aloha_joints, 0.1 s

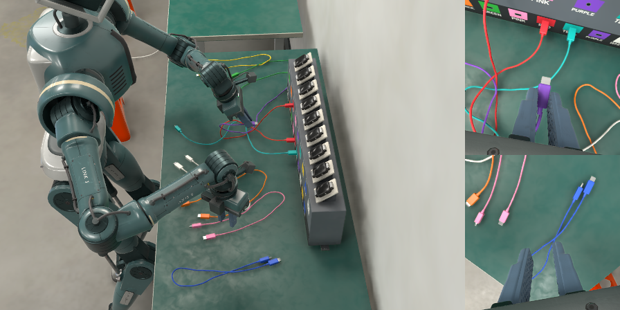R joints 38 71 -35 110 79 -96 -25, 405 -371 177, 4 6 -100, 83 -56 0, 24. L joints 46 13 -59 106 23 -104 63, 474 25 141, 46 2 -89, 1 -100 -2, 13. Torso joints 445. Base. Camera 421 -1351 1427, 0 69 -72, 100 -3 -2
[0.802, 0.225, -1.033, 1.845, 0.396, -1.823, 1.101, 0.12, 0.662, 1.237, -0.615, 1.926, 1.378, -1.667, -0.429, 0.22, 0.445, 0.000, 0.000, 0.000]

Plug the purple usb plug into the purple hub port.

[0.861, 0.093, -1.057, 1.622, 0.371, -1.739, 1.082, 0.00, 0.662, 1.237, -0.615, 1.926, 1.379, -1.667, -0.429, 0.22, 0.445, 0.000, 0.000, 0.000]
